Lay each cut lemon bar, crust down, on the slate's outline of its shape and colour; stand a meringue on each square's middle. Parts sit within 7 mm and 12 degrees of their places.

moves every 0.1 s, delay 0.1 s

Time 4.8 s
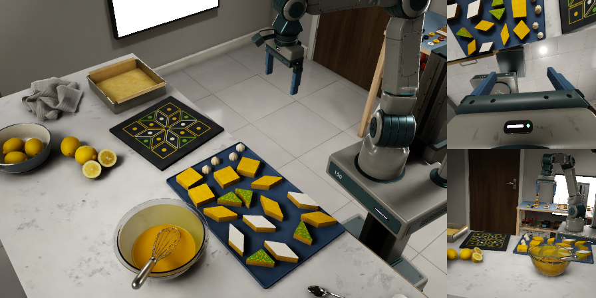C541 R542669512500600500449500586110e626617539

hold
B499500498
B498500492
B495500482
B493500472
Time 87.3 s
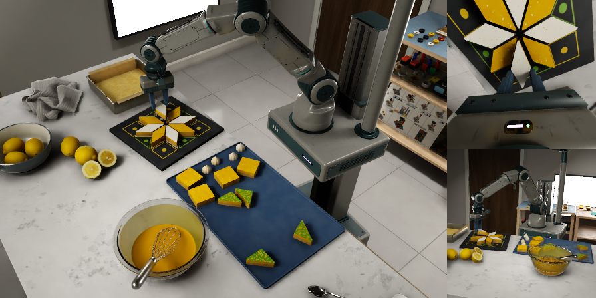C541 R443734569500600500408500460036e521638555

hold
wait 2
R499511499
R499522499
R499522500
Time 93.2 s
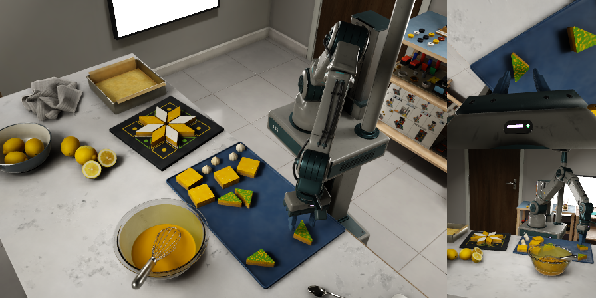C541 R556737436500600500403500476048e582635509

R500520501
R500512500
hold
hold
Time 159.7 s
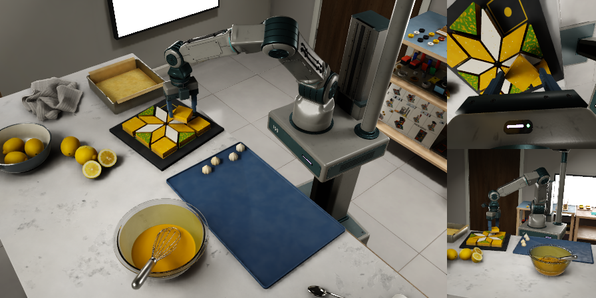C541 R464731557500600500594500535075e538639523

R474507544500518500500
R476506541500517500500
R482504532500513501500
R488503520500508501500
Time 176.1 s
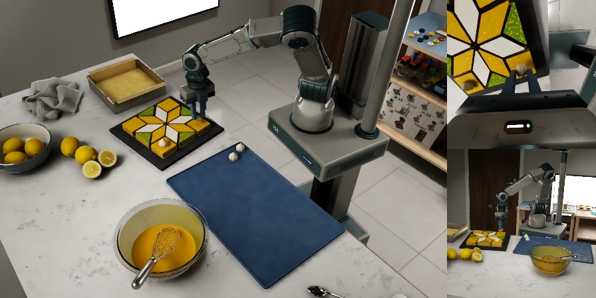C541 R479731552500600500586500551024e552631524

R500500500
R500502500
R500508500
R500515500
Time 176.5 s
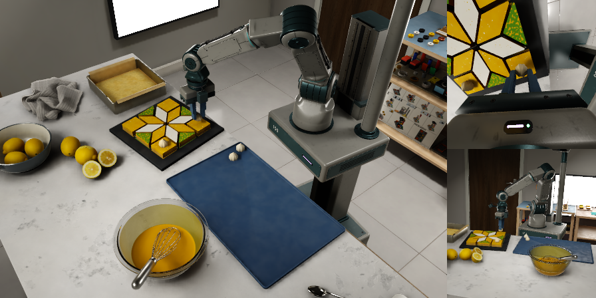C541 R479732552500600500586500551024e551631524

R500515500
R500511500
R500505500
R500503500500501500510
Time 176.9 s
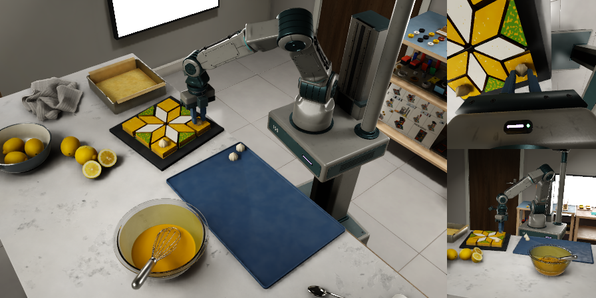C541 R479737552500600500586500551024e549633523

hold
R500501500500500500500
hold
hold
hold
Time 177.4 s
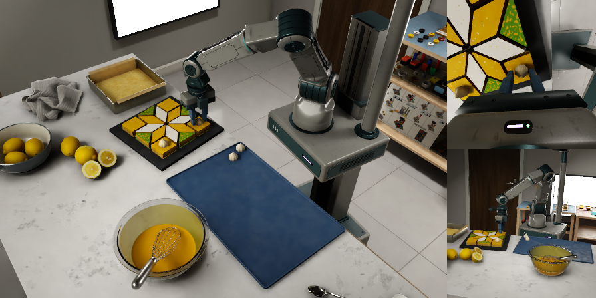C541 R480737552500600500586500550034e549633522

R500487500
R501476499
R505476496
R512486492
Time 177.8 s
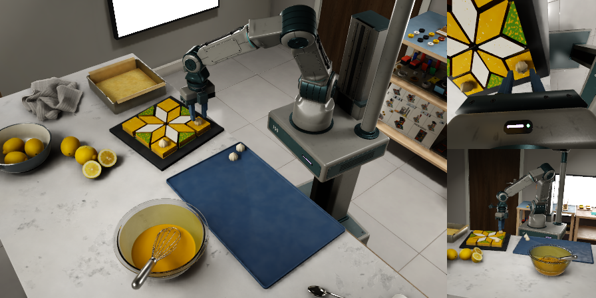C541 R480731552500600500586500550034e551631524

R522492484
R532495478e535490498
R537499474
R538504472
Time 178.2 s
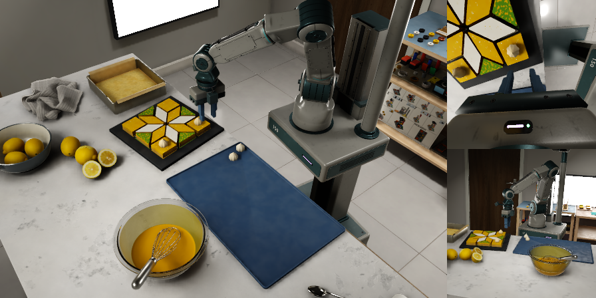C541 R490728545500600500586500550034e562627524

R539509472
R540513472
R538515473
R535515475e528502494
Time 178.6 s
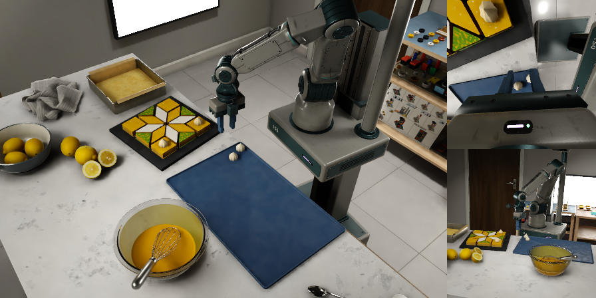C541 R506732533500600500586500550034e577625524

R527512481
R518508487
R508503494
hold
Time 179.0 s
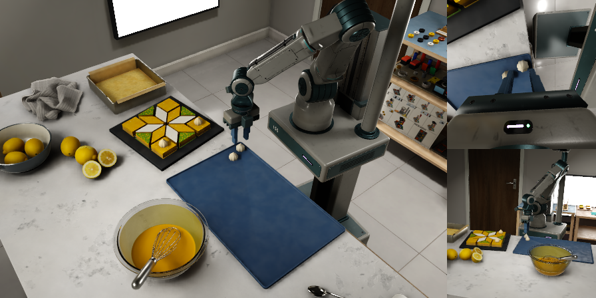C541 R516736526500600500586500550034e587625523

hold
hold
R500509501
R500517501
R500517500
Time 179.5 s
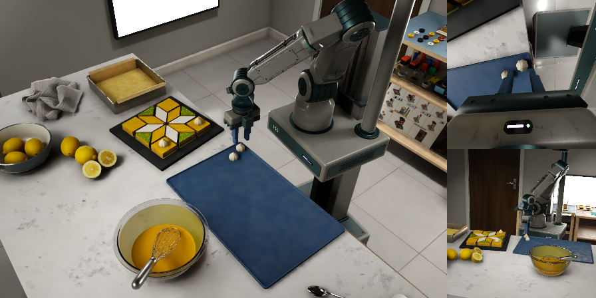C541 R517738526500600500586500550034e586626522

R500511500
R501506500
hold
R500500500
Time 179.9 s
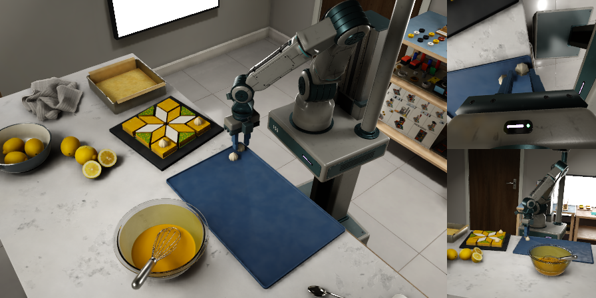C541 R517743526500600500587500550034e583627520

R500499501500500500490
hold
R500500500
hold
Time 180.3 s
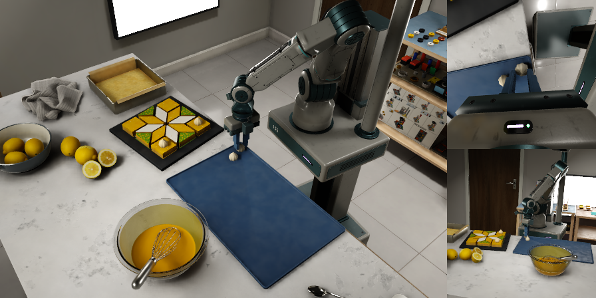C541 R517743526500600500586500550024e583627520

hold
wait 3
R500500500500500500504
hold
hold
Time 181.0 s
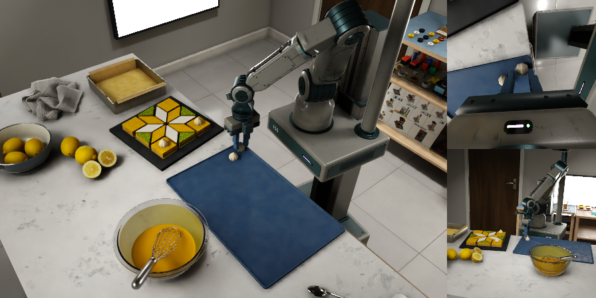C541 R517743526500600500586500550028e583627520

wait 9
R500500500500500500494
hold
hold
hold
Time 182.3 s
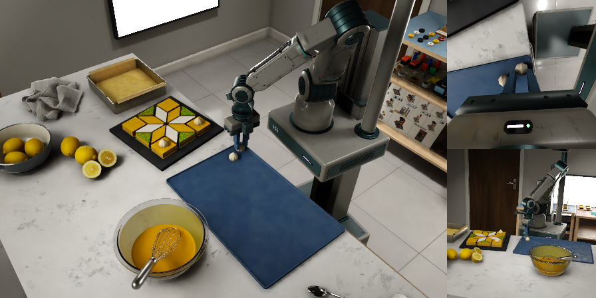C541 R517743526500600500586500550022e583627520

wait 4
R500500500500500500512
hold
hold
hold
R500494501
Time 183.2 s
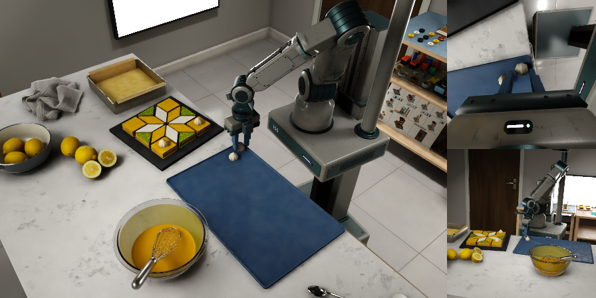C541 R517743526500600500586500550034e583627520

R500483501
R500479500
R500486500
hold
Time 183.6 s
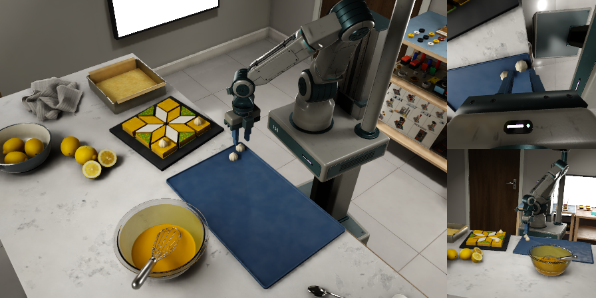C541 R517737526500600500586500550034e586625523

R500498500
hold
R500499500
hold
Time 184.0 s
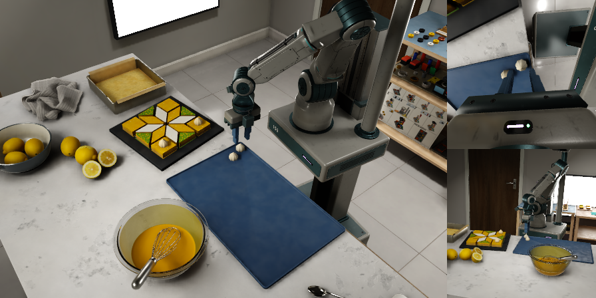C541 R517736526500600500587500550034e587625524

hold
hold
R500509500
R500518499500501500500
R500518499
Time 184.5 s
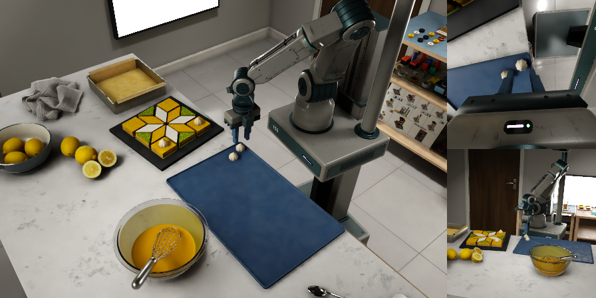C541 R517737526500600500586500550034e586625523

R500511500
R500505501
hold
hold
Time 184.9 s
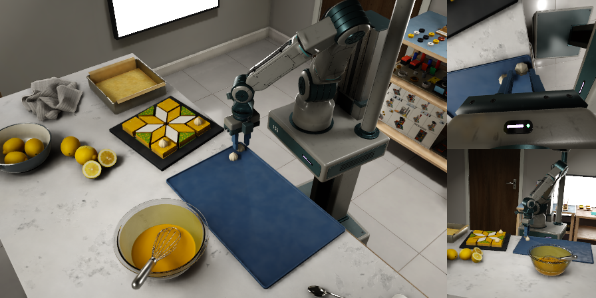C541 R517743526500600500587500550034e583627521

R500499500500500500489
hold
R500500500
hold
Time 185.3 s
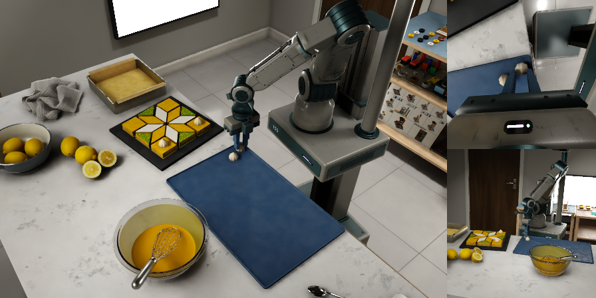C541 R517743526500600500587500550023e583627521

hold
hold
hold
hold
R500500500500500500504
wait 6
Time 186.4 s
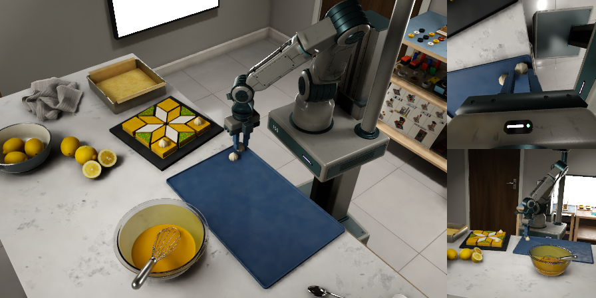C541 R517743526500600500587500550027e583627521

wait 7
R500500500500500500494
hold
hold
hold
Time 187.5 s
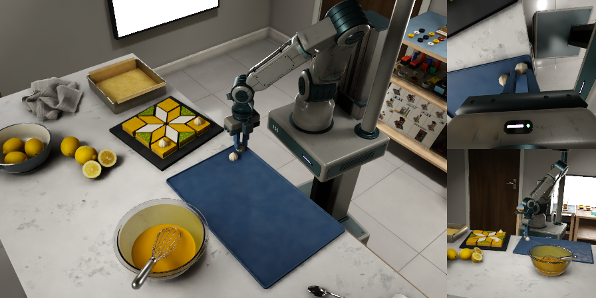C541 R517743526500600500587500550021e583627521

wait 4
R500500500500500500513
hold
hold
hold
R500494500
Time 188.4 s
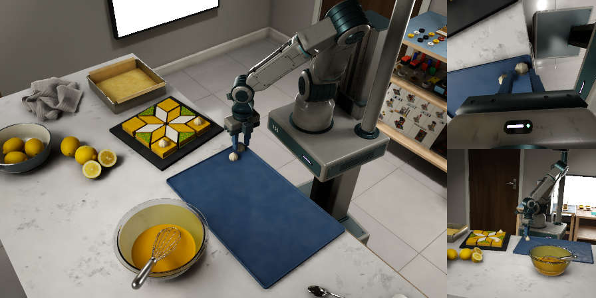C541 R517743526500600500587500550034e583627520

R500483500
R500480501
R500487501
R499495500
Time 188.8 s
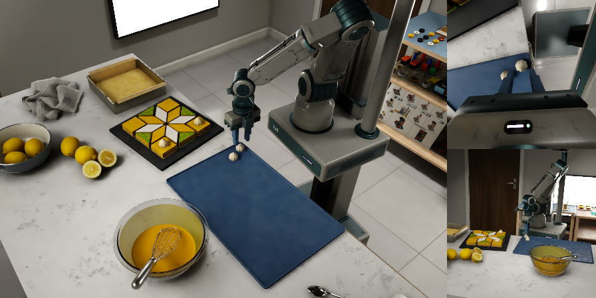C541 R517737526500600500587500549034e586625523

R500498499500499500500
R500498500
hold
hold
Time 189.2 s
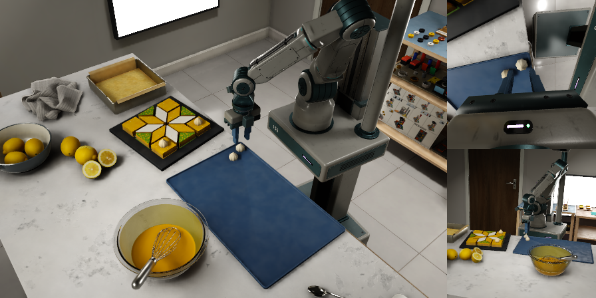C541 R517736526500600500586500550034e587624524

hold
R501510500
R501519500500501500500
R500518500
R500511500
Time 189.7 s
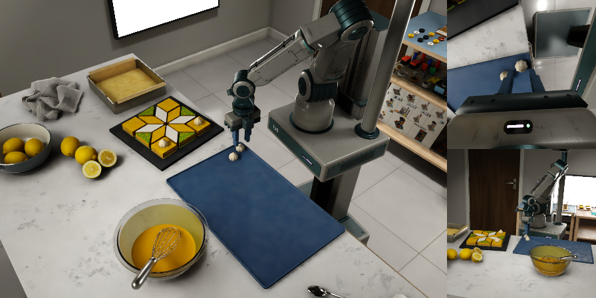C541 R517740526500600500587500550034e585625523

R500505500
hold
hold
R500500501500500500489
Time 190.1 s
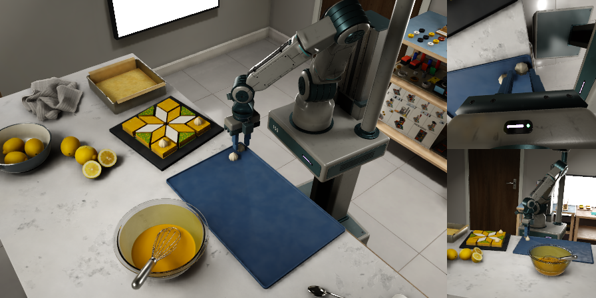C541 R517743526500600500587500550034e583626521

hold
R500500500
hold
hold
hold
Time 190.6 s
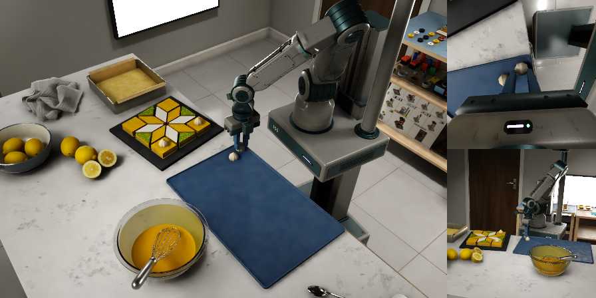C541 R517743526500600500587500550023e583626521

hold
hold
R500500500500500500504
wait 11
R500500500499500500494
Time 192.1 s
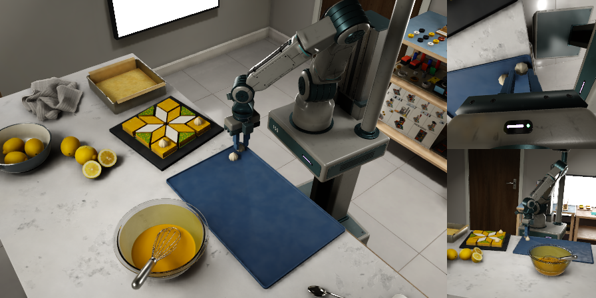C541 R517743526500600500587500550027e583626521

hold
R500500501500500500500
hold
hold
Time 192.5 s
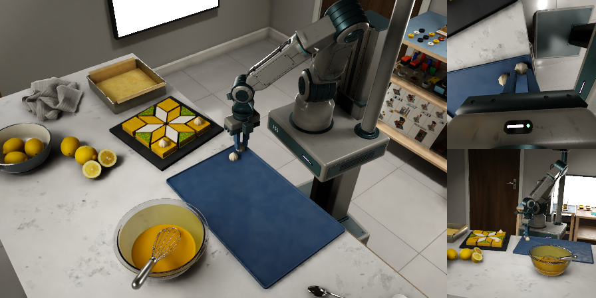C541 R517743526500600500587500550021e583626522

hold
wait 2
R500499500500500500513
hold
R500500500
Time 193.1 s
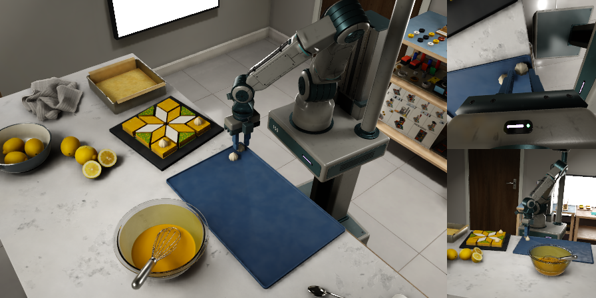C541 R517743526500600500587500550034e583626521

hold
R500494500e505500500
R500483500e512497505
R500480500
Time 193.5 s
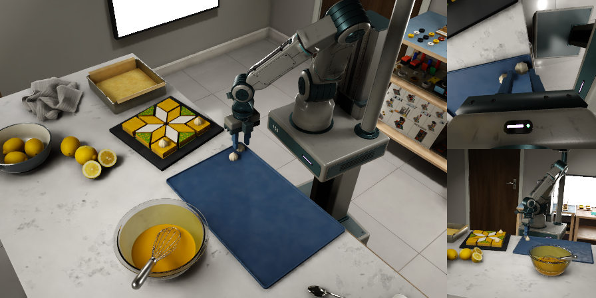C541 R517741526500600500587500549034e584626522

R500487500
R499495500
R499498500
R500498500
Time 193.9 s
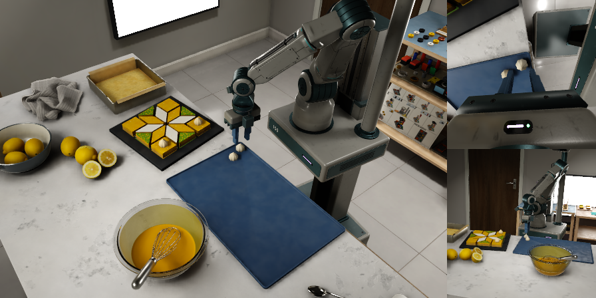C541 R517736526500600500587500550034e587625524

hold
hold
hold
R500511502500499500500
R499521503
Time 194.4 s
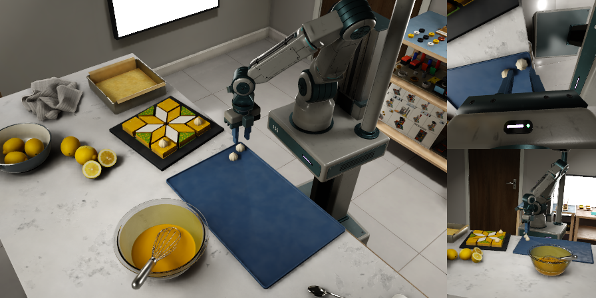C541 R517736526500600500587500550034e587625524

R499519502
R500511500
R501507500
R500507500
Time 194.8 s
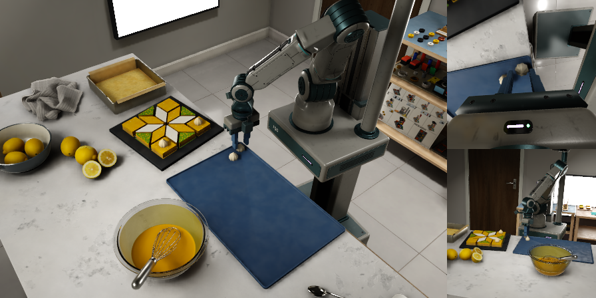C541 R517742526500600500586500550034e583626522

R499505500
hold
hold
R500500500500500500490
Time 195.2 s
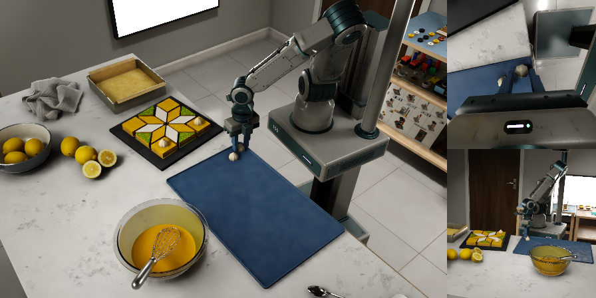C541 R517744526500600500586500550034e581627521

hold
hold
hold
hold
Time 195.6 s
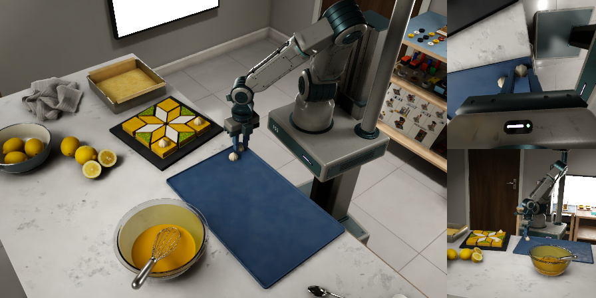C541 R517744526500600500586500550027e581627521

hold
hold
hold
R500486500
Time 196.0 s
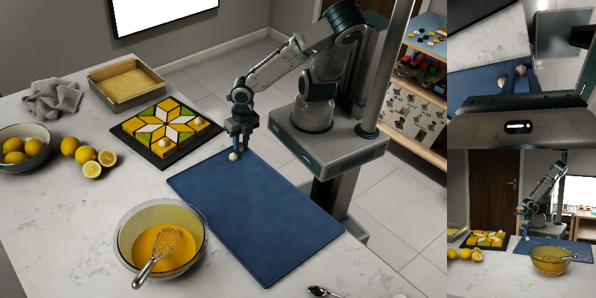C541 R517745526500600500586500550026e581627521

R499472501
R495463505
R488464511
R475471519
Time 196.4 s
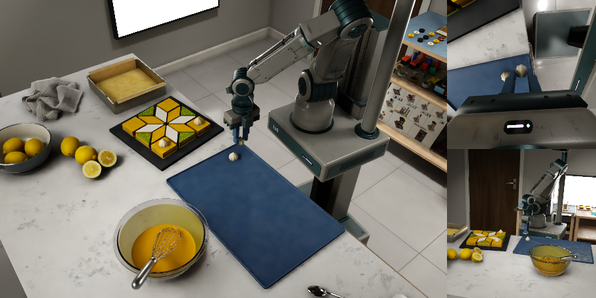C541 R516735527500600500586500550025e586624526

R466480528
R460488533e465501502
R458492535e461504499
R457495535
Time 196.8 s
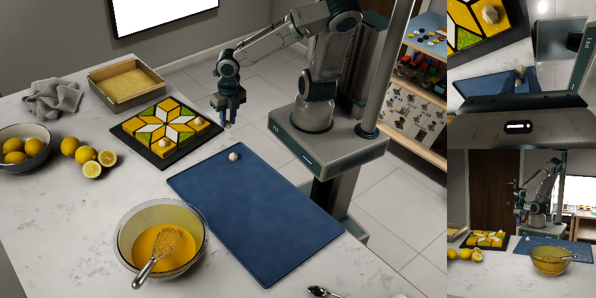C541 R503726537500600500586500550025e578622529

R457496535
R457498535
R458499535
R458501535
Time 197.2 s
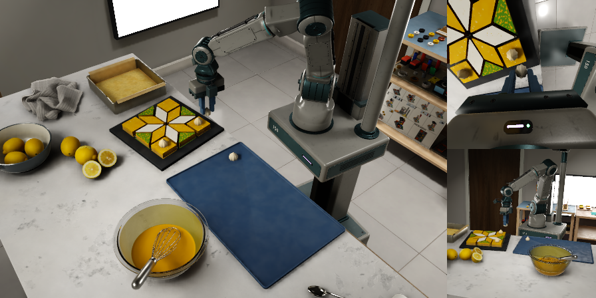C541 R485724551500600500586500550025e560625529

R458504535e453519503
R457508535e452522504
R457512535e452524509
R459513534e454524513
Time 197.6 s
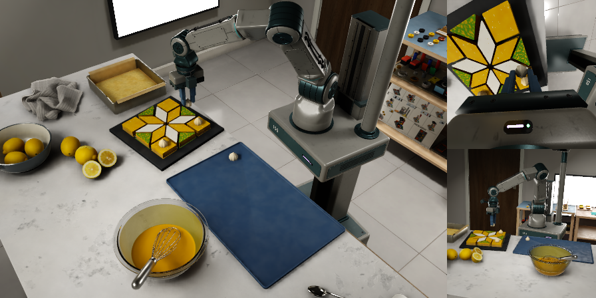C541 R468726566500600500586500550025e540633530

R462513532e459524515
R471510523
R482507515
R492502507
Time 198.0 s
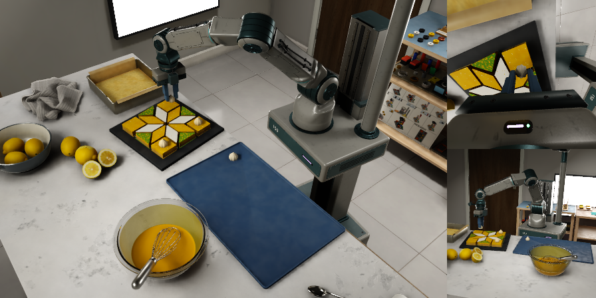C541 R452731578501600500586500550025e523643536

hold
hold
hold
hold
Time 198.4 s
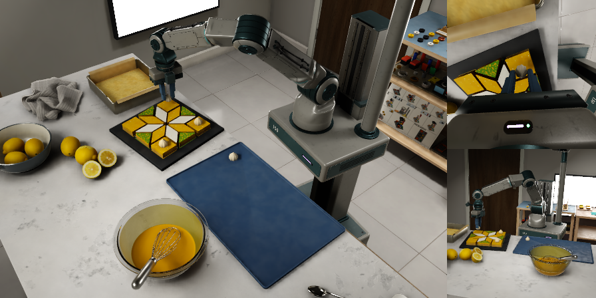C541 R450732580500600500586500550025e521644538

hold
hold
R500500499
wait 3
R500507501
R500514501
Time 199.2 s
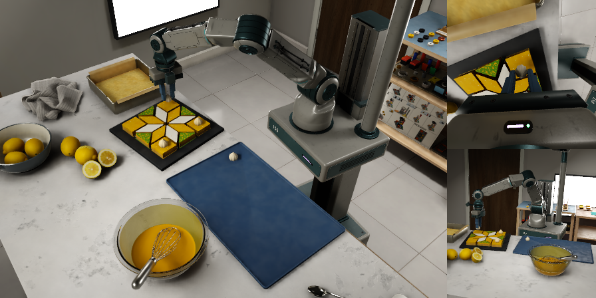C541 R450732580500600500586500550025e521644537

R500515501
R500510500
R500505500
R500502500500500500509
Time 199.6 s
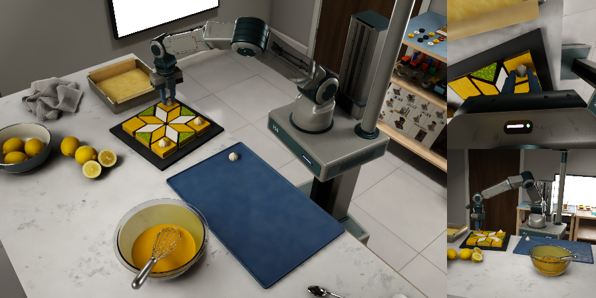C541 R450737580500600500586500550025e519646537

hold
hold
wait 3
R500487500
R500476499
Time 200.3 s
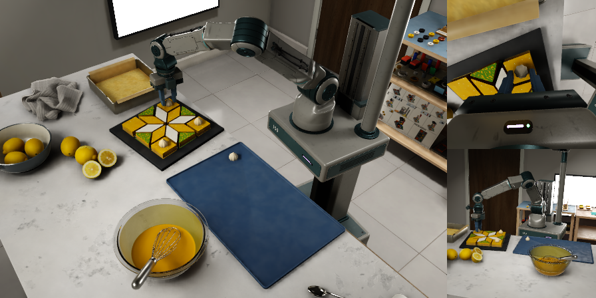C541 R450737580500600500586500550034e519646537

R505475495
R511483489
R519490479
R527493471e530485482
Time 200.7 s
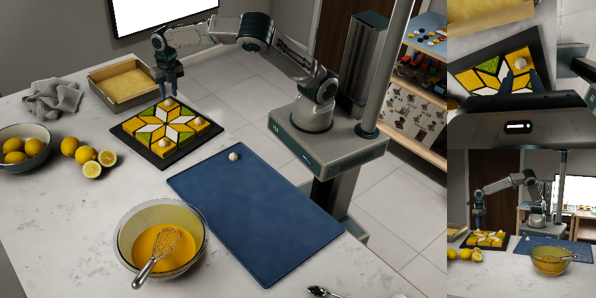C541 R452729578500600500586500550034e524641537

R532496465e535484480
R534497463e538484482
R534498463
R534499463
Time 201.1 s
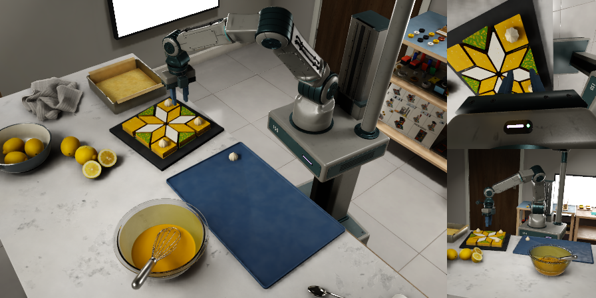C541 R464726564500600500586500550034e538635530

R534499463
R535500464
R535500464e538490493
R534500463e537492493
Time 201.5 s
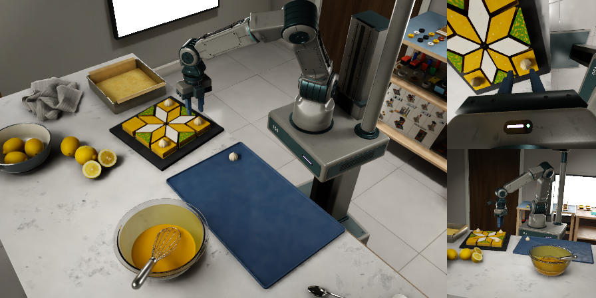C541 R479726549500600500586500550034e554629526

R533503462e535494494
R534507463e533495495
R534512463e530498494
R534516463e527501492
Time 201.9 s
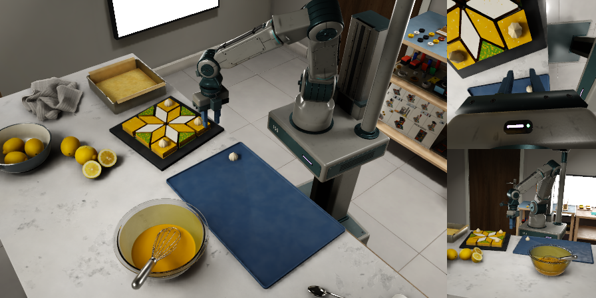C541 R493727534500600500586500550034e569626524

R533520464
R531519467
R523515475
R515509484
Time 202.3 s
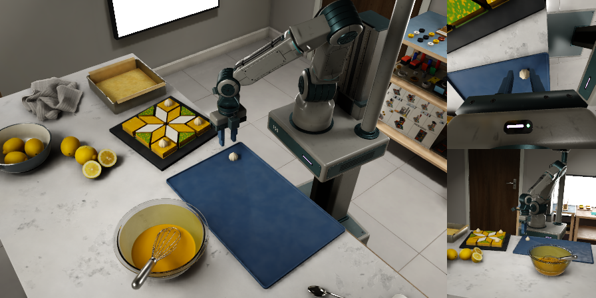C541 R507735519500600500586500550034e580627520

R507505493
hold
hold
hold
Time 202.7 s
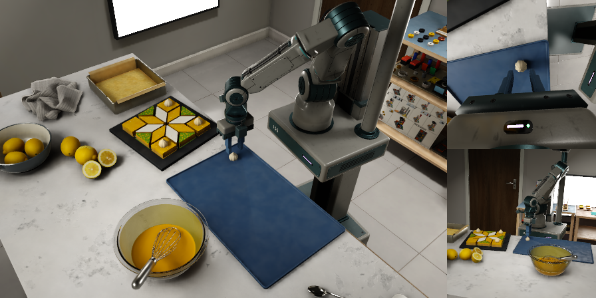C541 R511737515500600500586500550034e582628519

hold
hold
R500511500
R500521500
R499521500
